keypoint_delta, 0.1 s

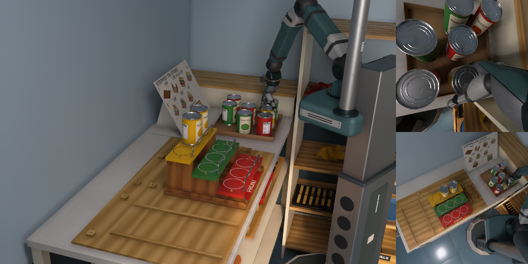R 373 874 2191, 27 80 -54, -36 60 72, 96, tips 17 11 127, 24 133 108, 4 135 117. Base. Camera 969, 0 41 91, 100 -1 0

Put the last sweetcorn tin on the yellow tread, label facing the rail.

R500500500493512514507488486t506530499i499491507m500499501 B500500500
